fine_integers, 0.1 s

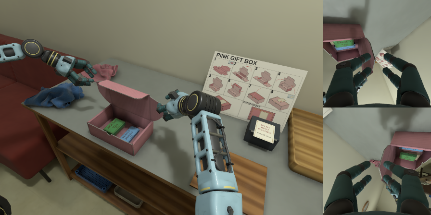R 607 -184 204, 48 65 -58, -87 30 -39, 27, tips 19 -22 131, 19 22 131, -19 22 131, -19 -21 131. L 606 187 205, 49 -65 -58, 87 32 37, 27, tips 19 22 132, 19 -21 131, -19 -21 131, -19 21 131. Base. Camera 126 -387 614, 70 33 -63, 46 -89 5
60747,-18362,20405,-14448,16606,2443,2700,1874,-2164,13085,1857,2156,13082,-1857,2174,13128,-1857,-2130,13081,60637,18665,20507,14218,16857,-2482,2681,1858,2158,13154,1857,-2143,13112,-1857,-2121,13110,-1857,2119,13110,0,0,0

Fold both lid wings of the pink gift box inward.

61134,-16627,18536,-14437,16651,2507,1916,1874,-1764,13085,1857,1756,13082,-1857,1674,13129,-1857,-1730,13081,61155,16784,18826,14233,16992,-2602,1758,1858,1658,13154,1857,-1743,13111,-1857,-1721,13110,-1857,1619,13110,-6,-1,1
